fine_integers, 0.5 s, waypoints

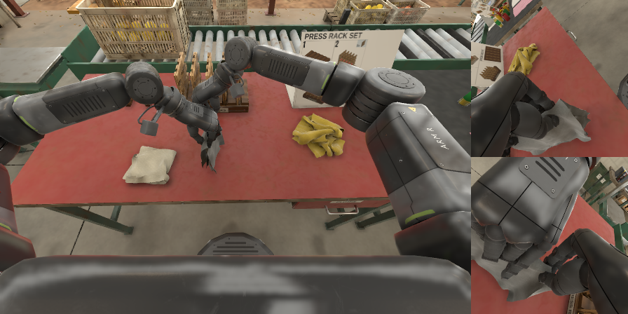R 484 89 984, 0 0 -100, -6 100 0, 1, tips 16 37 125, 22 53 126, 5 52 126, -13 47 122, -28 49 109. L 384 85 983, 0 0 -100, -6 100 0, 0, tips 14 -37 124, 21 -50 126, 2 -50 125, -12 -47 122, -28 -86 110. Base. Head 0 57. Camera 69 2 1415, 53 0 -85, 0 -100 0
48439,8907,98376,-875,31370,49,54,1631,3667,12478,2151,5268,12636,485,5175,12611,-1279,4725,12177,-2789,4894,10941,38383,8533,98340,901,-31356,-46,0,1429,-3718,12436,2117,-5031,12565,155,-5012,12510,-1230,-4720,12156,-2824,-8631,11013,0,0,0,12,10015

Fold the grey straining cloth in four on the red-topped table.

46738,2143,98157,-900,31375,-80,0,2156,8178,9720,1815,2388,11138,551,3765,11775,-1270,4644,12195,-2782,4890,10941,36741,1674,98119,924,-31350,-57,0,2198,-8158,9732,1795,-2326,11125,518,-3837,11781,-1212,-4649,12205,-2771,-8826,10987,-4,-63,-3,38,10008
